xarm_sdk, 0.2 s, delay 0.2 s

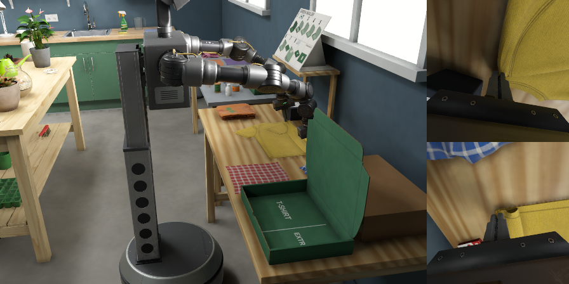R 699 -151 849, 21 0 -98, -98 0 -21, 3. L 696 241 848, 21 0 -98, -98 -1 -21, 3. Base. Camera -3 -1778 1658, 13 90 -41, 99 -15 -2
right.set_servo_cartesian([699.1, -151.4, 849.1, -167.9, -0.1, -89.8])
right.set_gripper_position(26)
left.set_servo_cartesian([696.4, 241.0, 847.9, -168.1, -0.1, -89.6])
left.set_gripper_position(27)
base.move(0.0, 0.0, 0.0)

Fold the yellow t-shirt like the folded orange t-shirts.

right.set_servo_cartesian([700.3, -151.4, 849.7, -167.8, -0.1, -89.8])
right.set_gripper_position(142)
left.set_servo_cartesian([697.6, 241.1, 848.6, -168.0, 0.0, -89.6])
left.set_gripper_position(143)
